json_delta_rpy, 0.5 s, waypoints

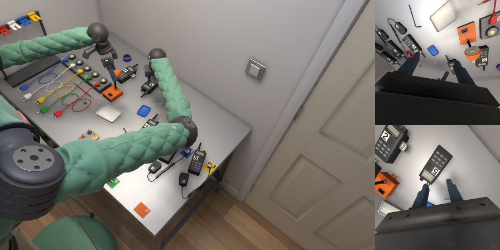R 848 216 115, 13 26 -96, 86 -51 -2, 44. L 638 268 252, 6 -25 -97, 53 83 -18, 84. Base. Camera 84 -633 1256, 47 36 -80, 69 -72 9

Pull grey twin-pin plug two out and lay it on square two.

{"right": {"position": {"x": -3.2, "y": 36.7, "z": -0.6}, "rotation": {"roll": 2.1, "pitch": -0.8, "yaw": 16.5}}, "left": {"position": {"x": 118.2, "y": 120.2, "z": -21.7}, "rotation": {"roll": 7.6, "pitch": 3.7, "yaw": 17.7}}}
